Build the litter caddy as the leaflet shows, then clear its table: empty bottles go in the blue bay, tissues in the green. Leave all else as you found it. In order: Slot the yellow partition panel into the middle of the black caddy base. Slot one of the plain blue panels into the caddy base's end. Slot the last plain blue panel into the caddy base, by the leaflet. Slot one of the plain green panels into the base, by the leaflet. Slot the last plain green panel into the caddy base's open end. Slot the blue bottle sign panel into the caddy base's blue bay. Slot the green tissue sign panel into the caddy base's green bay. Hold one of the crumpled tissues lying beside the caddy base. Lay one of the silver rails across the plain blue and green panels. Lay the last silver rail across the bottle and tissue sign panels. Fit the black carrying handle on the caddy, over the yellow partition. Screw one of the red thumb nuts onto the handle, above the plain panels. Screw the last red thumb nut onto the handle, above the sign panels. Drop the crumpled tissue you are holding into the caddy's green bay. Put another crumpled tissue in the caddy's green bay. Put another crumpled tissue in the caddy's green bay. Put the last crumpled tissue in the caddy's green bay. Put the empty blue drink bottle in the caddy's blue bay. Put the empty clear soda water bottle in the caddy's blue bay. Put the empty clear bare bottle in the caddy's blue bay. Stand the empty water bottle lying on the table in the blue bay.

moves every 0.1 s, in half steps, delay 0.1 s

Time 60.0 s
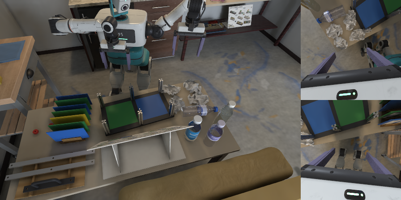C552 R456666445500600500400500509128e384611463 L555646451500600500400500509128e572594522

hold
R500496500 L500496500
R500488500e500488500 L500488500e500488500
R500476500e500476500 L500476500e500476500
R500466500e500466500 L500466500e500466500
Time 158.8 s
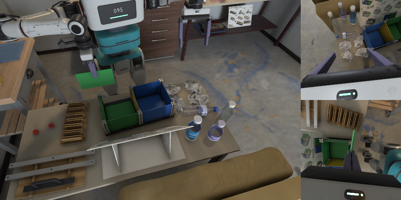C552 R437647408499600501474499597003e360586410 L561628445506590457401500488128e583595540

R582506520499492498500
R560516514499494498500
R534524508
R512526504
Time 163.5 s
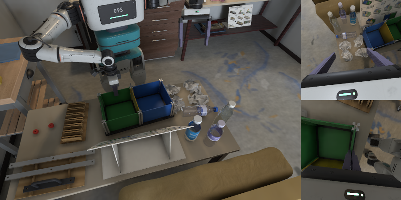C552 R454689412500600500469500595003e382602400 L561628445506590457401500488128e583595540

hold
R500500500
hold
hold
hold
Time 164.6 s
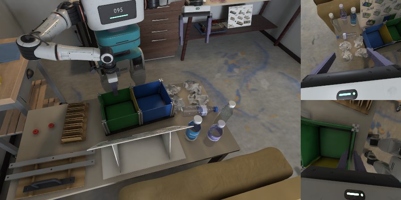C552 R453684412500600500469500595024e381601401 L561624446507590457401500485128e583594539

R451440455 L486512497510474502500
R437452442e435474525 L483528496510468502500
R429460434 L481536497510466502500
R429462432 L481536497510466504500
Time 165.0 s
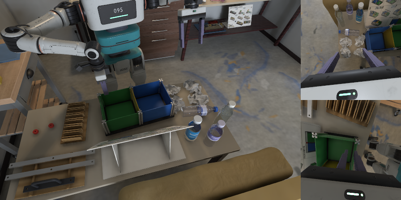C552 R443673403500600500469500595024e369594405 L559627445512593465405500467096e583590531

R429462432 L481536497511466506500
R431462433 L481536497509466507500
R435466438 L480536498509468507500
R441470446 L480536498509468507500
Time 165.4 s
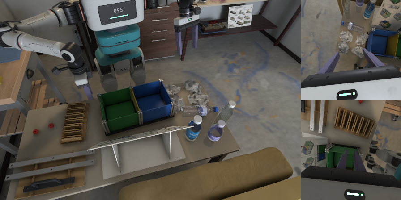C552 R426663386500600500469500595024e356593411 L554636444517596477419500441096e583589521

R458478461 L480536498508466508500
R474486474 L480536498508466508500
R488494488 L479536496508466510500
R497498497 L477536497506466510500
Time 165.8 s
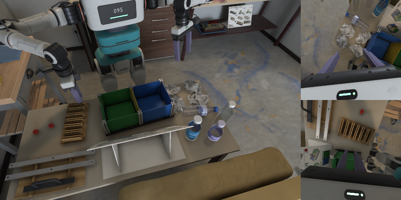C552 R418659378500600500469500595024e352593414 L549644443516598488437501423096e582590513

L477534497504468509500e495502478
R500500500500500500500 L477536497504468509500
L478542494505466511500
L478552494505466511500
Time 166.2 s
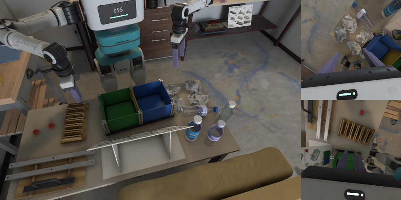C552 R417659378500600500469500595024e351593414 L544652443510599495459500409096e581591507

L476566495503468512500
L477578497502468510500
L481590497501474508500
L485596495500480506500
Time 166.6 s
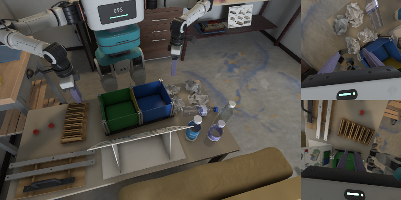C552 R417659378500600500469500595024e351593414 L539668441503600500483500402096e581597503

L492594497500488504500e497536493
L497582499499494503500e499526498
L497558499
L500536500
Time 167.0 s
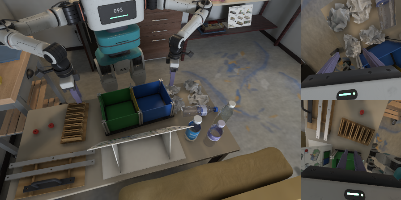C552 R417659378500600500469500595024e351593414 L538687441500600501491501400096e580605501

L500516500
L500504500
hold
hold
L499514498
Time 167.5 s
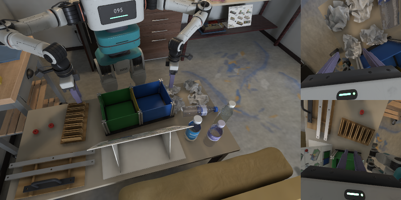C552 R417659378500600500469500595024e351593414 L537690441500600500491500400096e580607501

L498530496
L498542496
L498548496
L497546499
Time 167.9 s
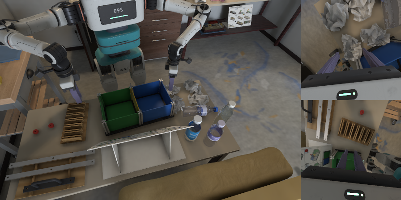C552 R417659378500600500469500595024e351593414 L537696440500600500491500400096e579609500

L499542498
L499540498
L500540500
L500534500
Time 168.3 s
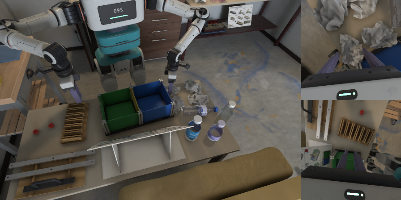C552 R417659378500600500469500595024e351593414 L537707440500600500491500400096e578614498

L500526500
L500514500
hold
hold
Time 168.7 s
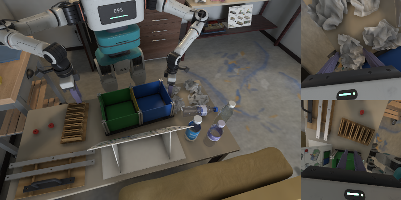C552 R417659378500600500469500595024e351593414 L537712440500600500491500400096e577617497

L500498500500500500460
L500498500500500500460
L500500500500500500460
hold
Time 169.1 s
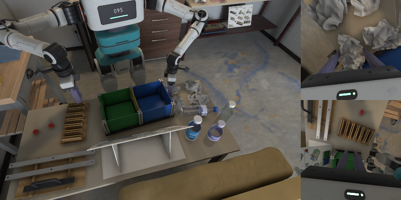C552 R417659378500600500469500595024e351593414 L537712440500600500491500400088e577617497

L500500500500500500490
L500500500500500500490
L500500500500500500490
L500500500500500500490
L500500500500500500490
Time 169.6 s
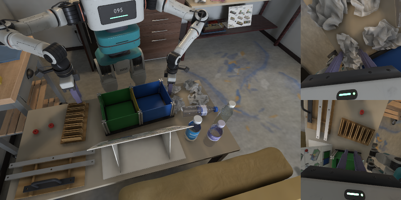C552 R417659378500600500469500595024e351593414 L537712440500600500491500400067e577617497

L500500500500500500490
L500500500500500500490
L500500500500500500490
L500500500500500500490
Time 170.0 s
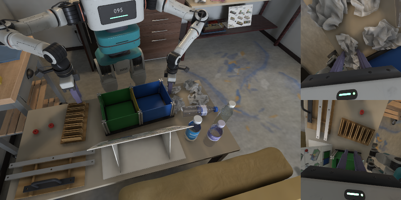C552 R417659378500600500469500595024e351593414 L537712440500600500491500400047e577617497

L500500500500500500490
L500500500500500500490
L500500500500500500490
L500500500500500500490
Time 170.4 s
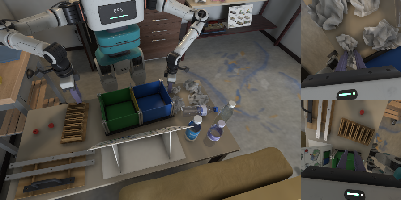C552 R417659378500600500469500595024e351593414 L537712440500600500491500400027e577617497

L500500500500500500490
L500500500500500500492
L500500500500500500492
hold
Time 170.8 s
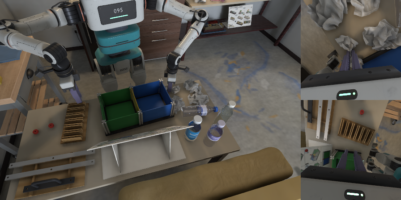C552 R417659378500600500469500595024e351593414 L537712440500600500491500400008e577617497

L500500500500500500495
hold
hold
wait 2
L500484500
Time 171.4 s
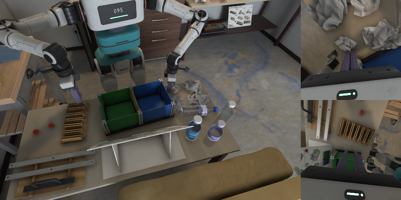C552 R417659378500600500469500595024e351593414 L537712440500600500491500400002e577617497

L500468500
L500456500
L497450499
L496450500
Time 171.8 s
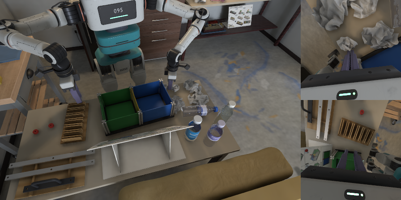C552 R417659378500600500469500595024e351593414 L537706440500600500491500400002e578614498

L493454499
L492456497e500478496
L490454498e500476494
L493460499e501482497
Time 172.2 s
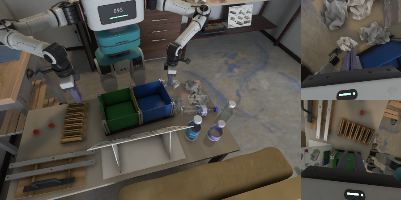C552 R417659378500600500469500595024e351593414 L536696440500600500491500400002e579610498

L496470500e502484499
L500480500e499492498
Le500496500
hold
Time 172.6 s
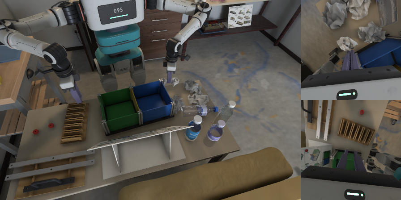C552 R417659378500600500469500595024e351593414 L534690439500600500491500400002e579607498

hold
L496494491
L492494482
L491494478
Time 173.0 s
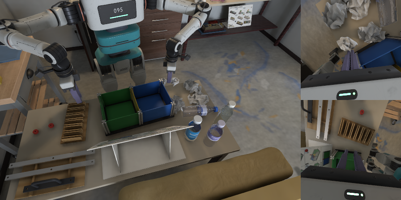C552 R417659378500600500469500595024e351593414 L534689438500600500491500400002e578607497

L490494476
L488490477
L487488479
L488486481
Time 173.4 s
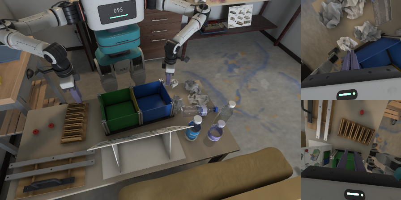C552 R417659378500600500469500595024e351593414 L531688434500600501491501400002e576607492

L489486483
L493488488
L498490494
hold
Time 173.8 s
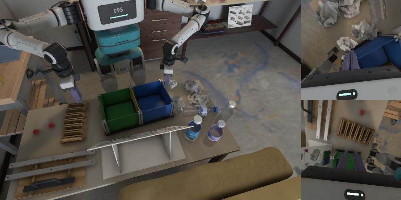C552 R417659378500600500469500595024e351593414 L529687430500600501491501400002e574606488

hold
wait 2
L500492500
L499488498
L499484498
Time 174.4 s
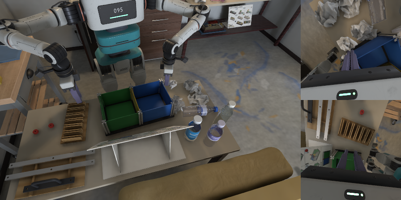C552 R417659378500600500469500595024e351593414 L529686430500600500490500400002e574606489

L498482496
L497482497
L497482497
L497482499
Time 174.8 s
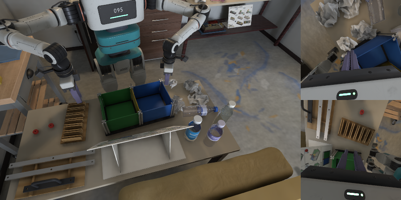C552 R417659378500600500469500595024e351593414 L529684430500600500491501400002e574605488

L497482499
L497480497
L495478498
L495478498
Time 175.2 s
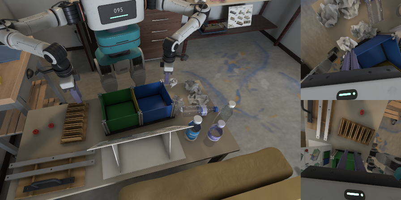C552 R418659378500600500469500595024e351593414 L529682430501600500491500400002e574604488

L495480498
L497482499
L497482499
L496480500
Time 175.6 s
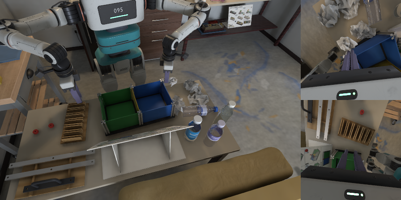C552 R417659378500600500469500595024e351593414 L528679429501600500490500400002e574603488

L496480500
L496482500
L496482500
L497482497
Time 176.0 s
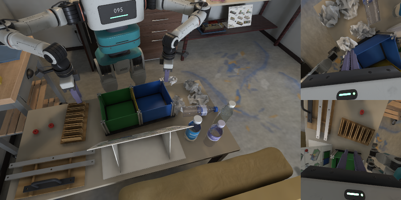C552 R417659378500600500469500595024e351593414 L528677429501600500491500400002e574602488

L497482497
L496480500
L496480500
L497482499
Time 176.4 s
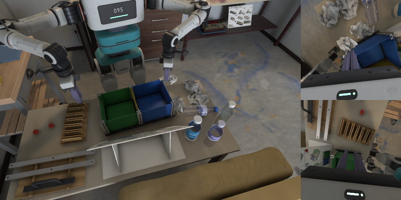C552 R418659378500600500469500595024e351593414 L527675429501600500490500400002e574601487

L497482499
L496482500
L496482500
L497482499
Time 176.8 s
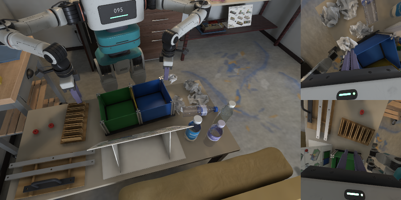C552 R417659378500600500469500595024e351593414 L527672429501600500491500400002e574600487

L497482499
L497484499
hold
L497490499
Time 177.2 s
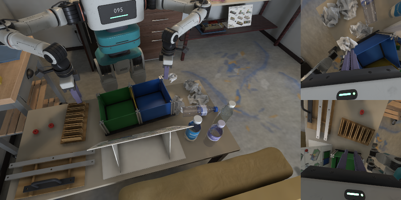C552 R417659378500600500469500595024e351593414 L527671429501600500490500400002e574600487

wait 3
L498492501
hold
hold
R510500504500508500500 L500498500
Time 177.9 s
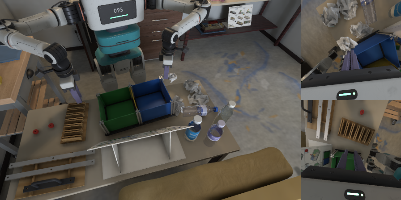C552 R417659378500600500469500595024e351593414 L527670429501600500491500400002e574600487

R525502507500518500500 L503504501
R539504510500526500500 L505506502
R546504511500534500500 L504506500
R551502514500538500500e535486481 L503506501
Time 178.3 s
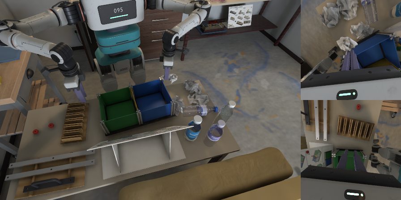C552 R424659379500600500484500599024e355592412 L528673429501600500491500400002e574600487

R553502513500538500500 L503506501e504500505
R553502513499538498500 L504504500e504496505
R551504514499538498500 L504504500e503500507
R549506514500538500500 L503506501e502506504
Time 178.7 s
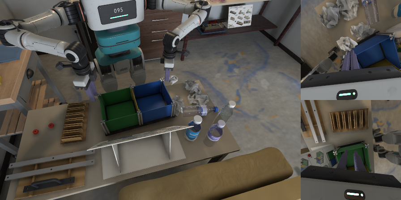C552 R436660382500600500513500599024e364589407 L529676429501600500490500400002e574601488

R553504513500536500500 L503506503e502506504
R553502513499536498500 L504504500e502504504
R551502514499538498500 L504504500e502504504
R551504514500538500500 L504506500e501502502
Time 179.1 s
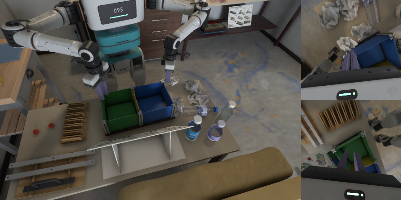C552 R447661385500600500540500592024e373588404 L530679429500600500490500400002e575603489

R551504514500538500500 L504510498e501506502
R553504513499538498500 L504516498e501508502
R553504513499538498500 L504522498e501510502
R551504514500536500500 L506524498e500508500
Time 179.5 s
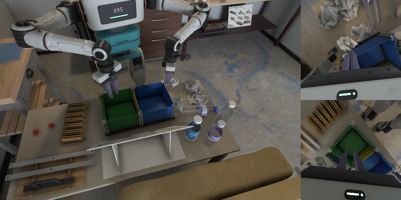C552 R459662388500600500565500576024e384587401 L531682428500600500491500400002e575604489

R552504511500536500500 L505524496e496510495
R553504513500538500500e550502496 L505530496e497510497
R553504513497538499500 L503530497
R550504512497536499500 L505524496
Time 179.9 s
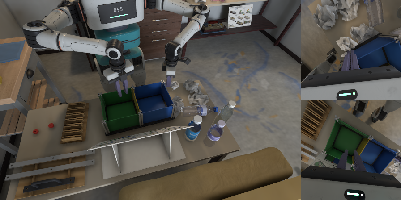C552 R470663391500600501584500554024e395587400 L532688428500600500491500400002e574606488

R550500510499534498500 L503516497
R539502510500526500500 L502510499
R525502507500518500500
R512500504 L500500500
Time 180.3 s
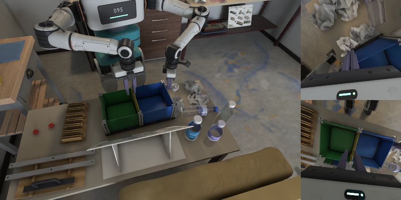C552 R480664393500600500594500534024e405588401 L533691427500600500491500400002e574608488

hold
hold
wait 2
R497500499500502500500 L498500501
R494500502 L496500502 B502500502
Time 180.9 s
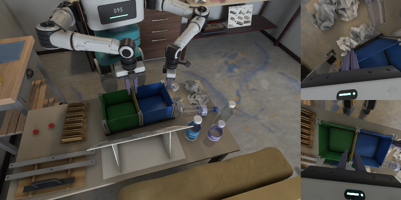C552 R481664394500600500595500532024e407588401 L532691427500600500491500400002e574608488

R492500506 L493500505500502500500 B504500505
R489500509 L492500506 B506500508
R486500512500502500500 L489500509500502500500 B508500510
R481500517500504500500 L483500511500502500500 B511500512
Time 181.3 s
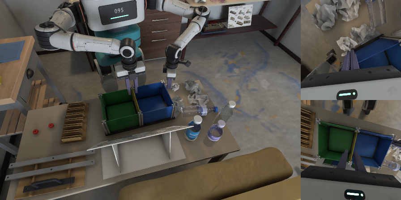C552 R482664394500600500595500533024e407587399 L533691428500600500491500400002e575608488

R475500517 L479500511500504500500 B512500514
R470500517500504500500 L475500508 B513500516
R466500518500506500500 L473500509500504500500 B514500517
R465500519501506502500 L470500510500506500500 B515501518
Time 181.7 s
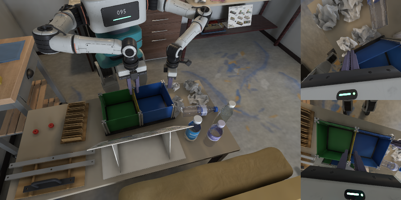C552 R483664395501600499594500534024e408587392 L534691429500600500493500400002e578608488

R462500518503506501500 L469500509500508500500 B515501518
R460500519502506499500 L468500507501508502500 B515500518
R458500519500508500500 L466500506501506502500 B515500518
R457500518501508502500 L466500506500506500500 B515500517
